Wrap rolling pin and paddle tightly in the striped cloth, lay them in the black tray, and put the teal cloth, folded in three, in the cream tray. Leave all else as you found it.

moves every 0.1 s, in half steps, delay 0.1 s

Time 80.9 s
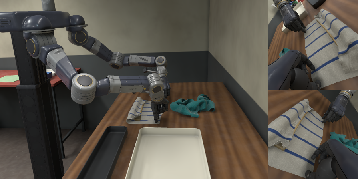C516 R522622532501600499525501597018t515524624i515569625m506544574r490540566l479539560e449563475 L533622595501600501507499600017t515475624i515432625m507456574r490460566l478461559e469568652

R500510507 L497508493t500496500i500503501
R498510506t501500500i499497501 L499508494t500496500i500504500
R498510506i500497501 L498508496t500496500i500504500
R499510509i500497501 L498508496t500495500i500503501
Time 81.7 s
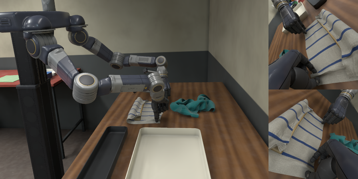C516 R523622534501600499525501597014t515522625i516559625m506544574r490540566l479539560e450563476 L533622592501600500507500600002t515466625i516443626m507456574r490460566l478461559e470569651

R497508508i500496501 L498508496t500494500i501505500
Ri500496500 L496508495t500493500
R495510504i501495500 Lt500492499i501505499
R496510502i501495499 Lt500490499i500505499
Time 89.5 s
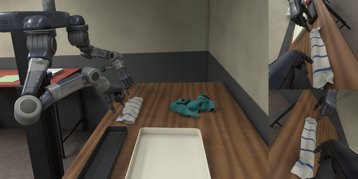C516 R475606540529596495545491589056t515499625i515596626m506544574r490540566l479539560e398580466 L485606605530595496485509598057t515501625i515403626m507457574r490460566l479461560e416555689

R521492497514554519500 L519492496492446523500
R529500500512556518500 L527498491493444522500
R535500501511556517500 L530500486494444520500
R537500505508556513500 L534500484496442517500
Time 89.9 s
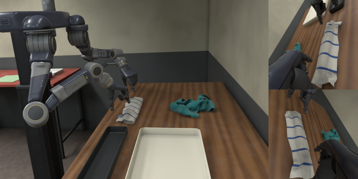C516 R480604539509600499582493557062t515494624i515599625m506544574r490540566l479539560e402591483 L490604604510600498441507580063t515506625i515400626m507457574r490460566l479461560e421564684

R538500508505556510500 L535498480498442513500
R538500508501556510500e566508534 L535498475500442507500e545570434
R538500511497556508500e583492511 L536498473502442504500e549568425
R531498511498542503500 L526498479502458504500
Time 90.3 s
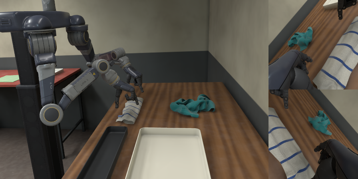C516 R488605541500600500597499522062t515494624i515599625m506544574r490540566l479539560e411594491 L497604601502600499415502552063t515506625i515400626m507457574r490460566l479461560e429575675

R513496506500518500500 L509500489502482501500
hold
hold
R496500502
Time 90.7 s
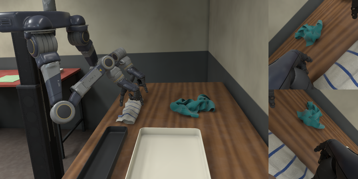C516 R492604542499600500600501503062t515494624i515599625m506544574r490540566l479539560e420593492 L501604598500600500406500534063t515506625i515400626m507457574r490460566l479461560e434581667

hold
hold
R502502501 L502500497
hold
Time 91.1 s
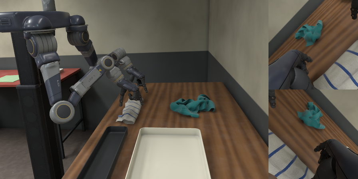C516 R492604542499600500600501504062t515494624i515599625m506544574r490540566l479539560e419593492 L501604598500600500406500535063t515506625i515400626m507457574r490460566l479461560e434581668

L498500499
R498498499
hold
R498502499t500499500i500501500 L497500501i500498500
R486520500 L484520502t500495501i500504501m500500499l500500499
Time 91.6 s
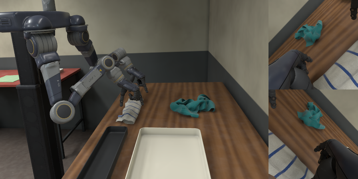C516 R492605542499600500600501504062t515494624i515599625m506544574r490540566l479539560e420593492 L501604598500600500406500535063t515506625i515400626m507457574r490460566l479461560e434581667

R468542501501500498500 L468544505499498502500t500499500i500499500m499500500l499500500
R470550502e416524541 L469550504t500496501i500503501m500500499l500500499
R484548502e438514533 L483550501t500502500i500496499m500500501l500500501
R497548501e459506519 L496550499t500497500i500502500m500500499l501500500
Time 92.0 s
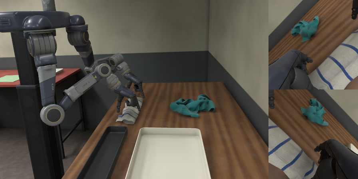C516 R488614543500600500600500504064t515493624i515600625m506544574r490540566l479539560e407597498 L496614598500600500406500534059t515503625i515403626m506457573r490460566l479461559e426582668

R502548501e477502499 L500548500500500500500t500492501i500506501m500500497r500500497l500500498
R500532500e489500491 L500530500t500486501i500513502l501500497
R497510498e495500492 Lt500506499i500495499m500500502r500500501l500500501
Re498500496 Lt500510498l500500502
